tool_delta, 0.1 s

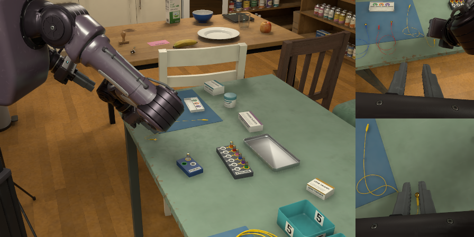R -89 683 1195, 65 75 12, 6 10 -99, 12. L -305 551 1262, 77 64 6, 8 0 -100, 24. Camera 731, -1 48 88, 100 2 0

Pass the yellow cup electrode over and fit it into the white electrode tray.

R534500510508489512500 L510519546499500501500
